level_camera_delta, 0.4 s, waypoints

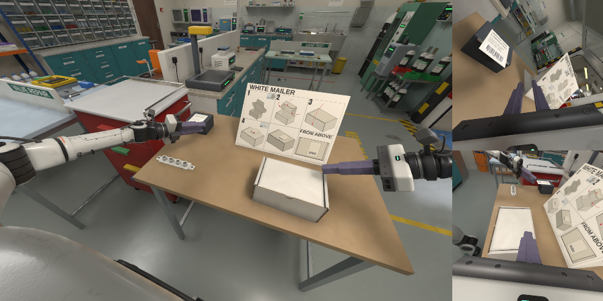R 316 367 320, -69 58 44, 54 0 84, 0. L -115 397 602, 75 29 59, 44 -89 -12, 24. Base. Head 22 42. Camera 515, 0 67 74, 100 0 0

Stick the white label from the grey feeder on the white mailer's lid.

R500500500500500500503 L440531550466467470500 B500500500 E499500
